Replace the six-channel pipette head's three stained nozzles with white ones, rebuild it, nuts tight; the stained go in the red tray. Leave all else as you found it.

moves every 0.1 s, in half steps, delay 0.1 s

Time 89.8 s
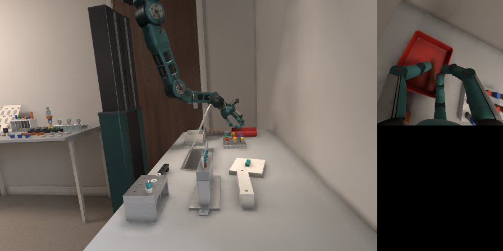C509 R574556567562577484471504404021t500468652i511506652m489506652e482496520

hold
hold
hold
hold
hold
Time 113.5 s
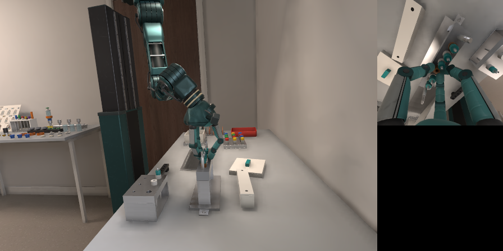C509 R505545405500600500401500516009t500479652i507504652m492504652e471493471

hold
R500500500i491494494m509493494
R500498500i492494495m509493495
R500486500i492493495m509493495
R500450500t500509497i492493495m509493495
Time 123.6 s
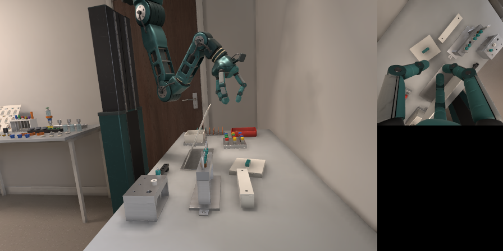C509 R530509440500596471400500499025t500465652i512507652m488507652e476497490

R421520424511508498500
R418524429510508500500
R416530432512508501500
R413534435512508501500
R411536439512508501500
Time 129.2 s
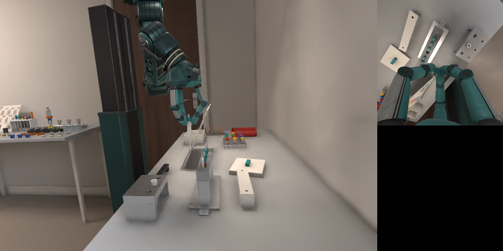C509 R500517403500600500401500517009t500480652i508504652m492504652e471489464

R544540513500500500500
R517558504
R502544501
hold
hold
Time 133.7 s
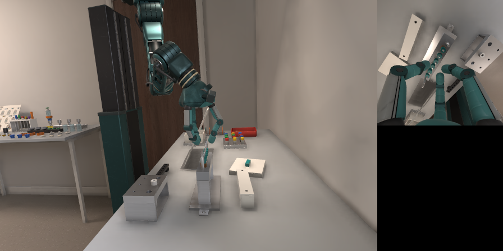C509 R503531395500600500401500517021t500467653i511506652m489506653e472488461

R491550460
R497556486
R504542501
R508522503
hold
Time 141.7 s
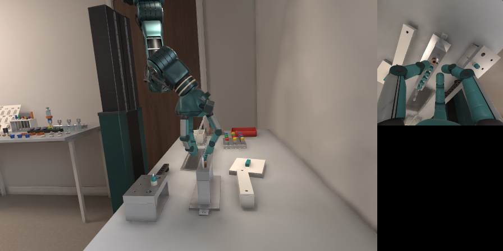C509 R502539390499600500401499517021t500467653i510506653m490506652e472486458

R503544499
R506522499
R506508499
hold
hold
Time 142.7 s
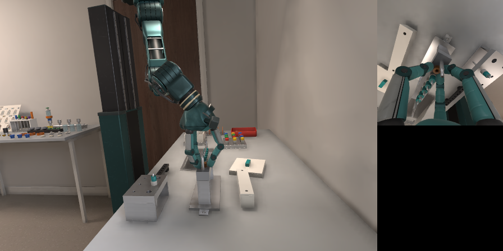C509 R503545390500600500401500516013t500478653i509505652m490506652e472486458

Rt500502499i497498499m503499499
Rt500504496i493496496m508496496
Rt500507495i488494493m512493493
R497502501500502500500t500509495
Ri491495495
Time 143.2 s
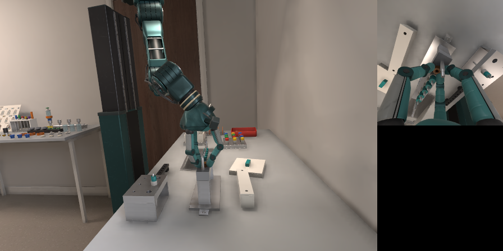C509 R503545390500600500401500516009t500478653i507504651m492505651e472486458

Rm509495495
Ri492496496
R500498500
R500496500
R500486500
R500452500
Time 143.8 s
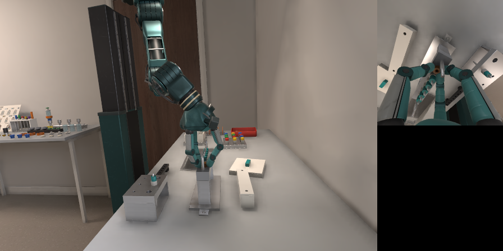C509 R503545390500600500401500517009t500478652i507504651m492504651e472486458

R500418500
R500404500
R502406504
R516422526497496501500
R534442553493494503500
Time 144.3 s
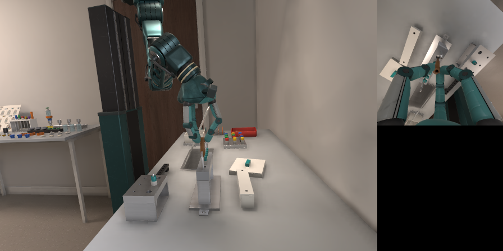C509 R503523391500600499401500517009t500479652i507504651m492504651e473485457

R548466579488492504500
R557482593485490504500
R560490600485488504500
R560490597484488501500
R558492596484490501500
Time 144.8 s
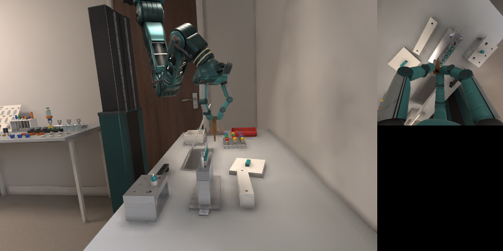C509 R517516413498599486400499508009t500479652i507504651m492504651e477494476

R558492596485490504500
R558494596485490504500
R557494597483488503500
R554496601483488503500
R552500601486490503500
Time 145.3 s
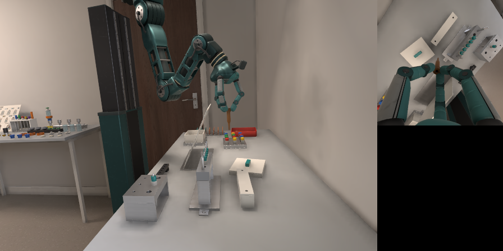C509 R532514439497595470400496498009t500479652i507504651m492504651e477498493

R549504602486490503500
R549506602484486501500
R544508601486480500500
R539510602488472496500
R536512603490466493500
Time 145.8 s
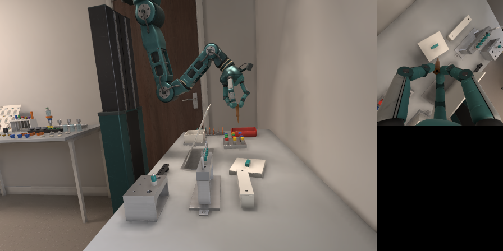C509 R546515469503589455402494482009t500479652i507504651m492504651e473499502

R533514603491464492500
R532516602491462492500m508494495
R529520603490462493500m508494495
R528524604490462493500m508494495
R526526603491464492500m508494495
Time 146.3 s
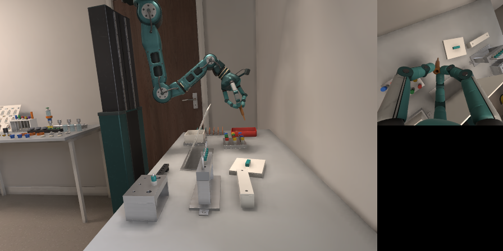C509 R554519494523584451412496453009t500479652i507504651m492505651e467500505

R525526602493464493500m508494495
R523526604492462494500m508493495
R523526604490462493500m508493495
R523526604491462492500m508493495
R523526604491462492500m508493494
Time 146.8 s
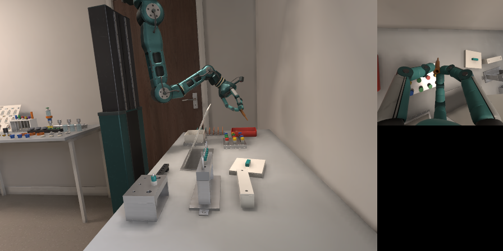C509 R561526522544577455432496426009t500479652i507504651m492505651e467500507

R523526604492464494500m508493494
R526526603492464494500m508493494
R526526603490462493500m508493495
R525526602490462493500m507493495
R523526601493462493500m507493495
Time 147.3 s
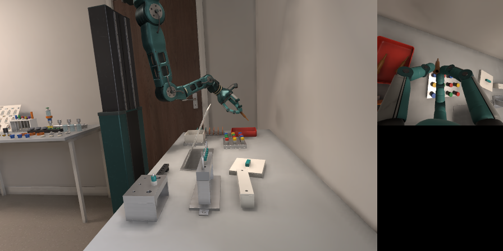C509 R568533550563570466461491409009t500479652i507504651m492504651e474498514

R522530598493462493500m507493495
R522536588492464494500m507493495
R516554565493476495500m507493495
R510568538498488499500m507493495
R504548515500494500500m507493495
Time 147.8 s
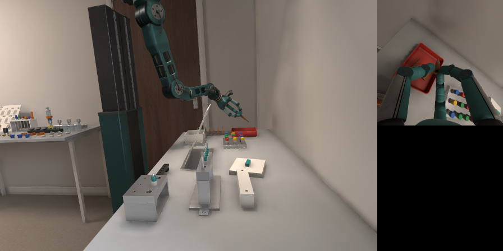C509 R573544573574564480486485402009t500479652i507504651m492504651e481496522

R501516503m507493495
Rm507493495
R499500497m507493495
R501504498m507493495
R500530500m507493495
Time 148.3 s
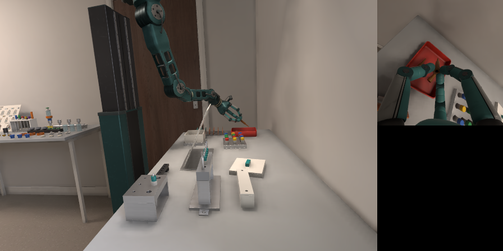C509 R574548574574564481488485402009t500479652i507504651m492504651e482495523

R497552501m507493495
R497550501m507493495
R499534502i493495496m507493495
R500516500t500510496i493495496m507493495
R498506499i493495496m507493496
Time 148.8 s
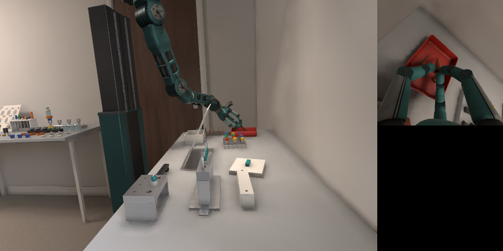C509 R573558574574564481488485402009t500479652i507504651m492504651e484494525

Ri493495496m507493496
Ri493495496m507493495
Rt500497499i503501500m497501500
hold
Rt500497499
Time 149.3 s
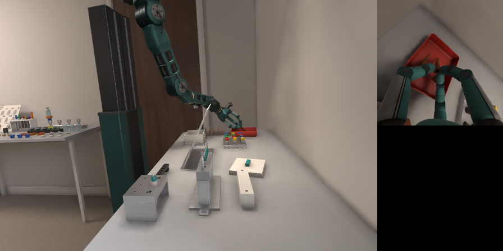C509 R573559574574564481488485402012t500477652i508505652m491505652e484494525

Rt500496499i503501500m497501500
Rt500495500i503502500m497502500
Rt500493501m498501501
Rt500492502i501501501
Rt500494501
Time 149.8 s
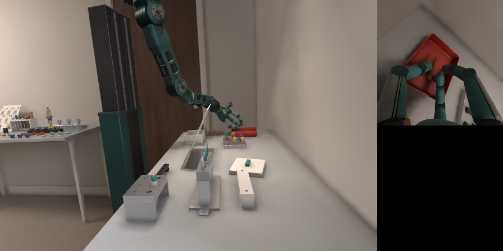C509 R573559574574564481488485402022t500470652i512507651m487507652e484494525

hold
hold
hold
R497498501
R491490503
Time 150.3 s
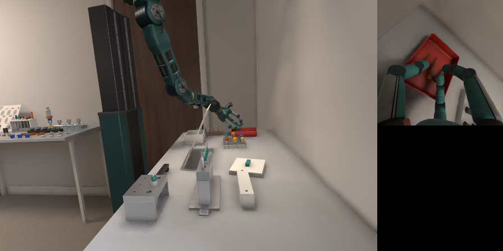C509 R573559574574564481488485402026t500465652i512507652m487507653e484494525

R482478505
R486448503
R493422495500502500500
R495418472503508502500
R493428444505516503500
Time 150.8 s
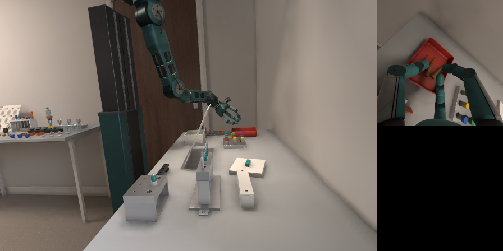C509 R570546574574565481487486402026t500465652i512507652m487507653e479497520

R489444417505522506500
R488456402507528507500
R488462394507530507500
R488464394507530507500
R488464394507530507500
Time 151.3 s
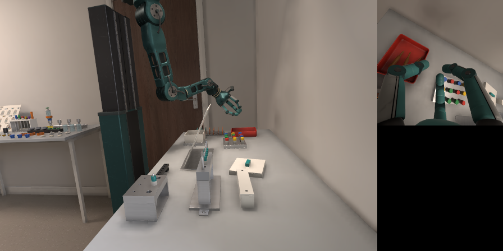C509 R567533550564571470467491406026t500465652i512507652m487507653e471499510

R487464396507530507500
R487464396508530506500
R488462394507530507500
R486462393507530507500
R488464394507530507500
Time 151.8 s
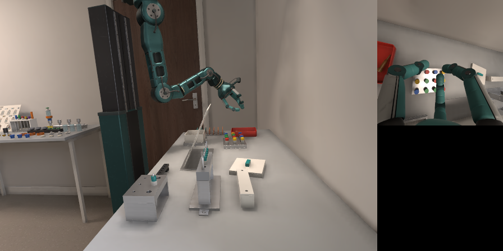C509 R563523521550578461443495418026t500465652i512507652m487507653e466500506

R488464394507530507500
R485464395507528507500
R481468394509530508500
R479470393509530508500
R473474394508532510500
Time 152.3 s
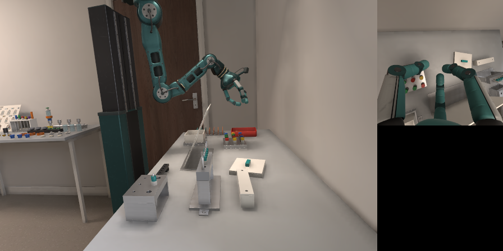C509 R558514492532584457424497436026t500465652i512507652m487507653e470499504

R468478395506532509500
R462482396509532508500
R459484397509532508500
R453490399509530508500
R447494400510526507500
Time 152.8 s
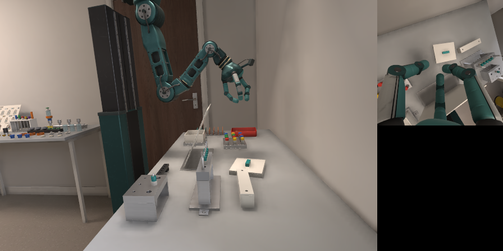C509 R548509464513590458409495460026t500465652i512507652m487507653e477498498

R443498403512522504500
R438504406512518501500
R433508410513516499500
R429512412513514499500
R424516416512514501500
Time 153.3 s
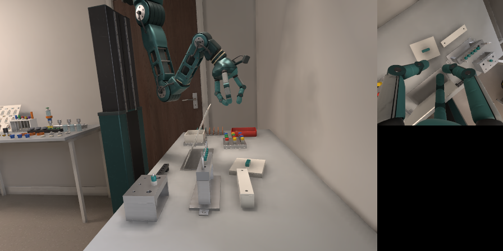C509 R531510439505595468403497476026t500465652i512507652m487507653e476497489

R422520419512516501500
R421522424512516501500
R417526426512514501500
R415528429513514499500
R416530432513514499500
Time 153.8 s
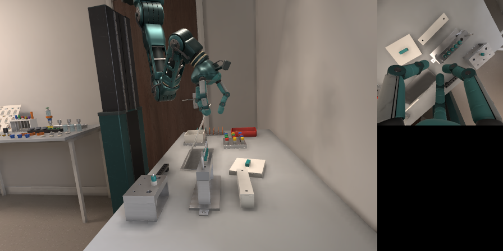C509 R509516418502598479401499489026t500465652i512507652m487507653e471496479

R417530430512514501500
R417530430512514501500
R414530431512514501500
R414530431512514501500
R416530432512514501500
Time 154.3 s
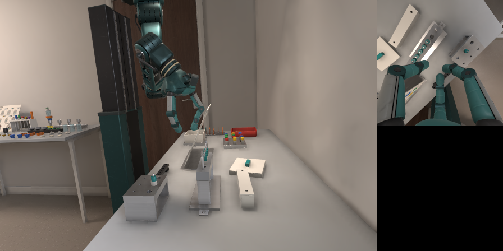C509 R486524400501600491400501502026t500465652i512507652m487507653e464490465

R419532434510514500500
R434552445507512500500
R451568462506508502500
R475548480
R492518494
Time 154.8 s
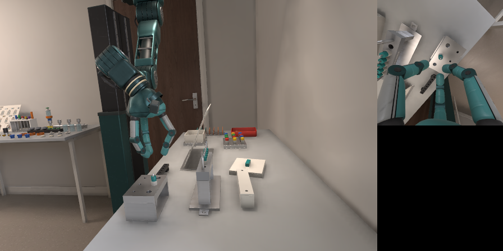C509 R469537386500600500401500512026t500465652i512507652m487507653e457483453

hold
R502500504500500500500
R502504501
R502526501499500497500
R501548498
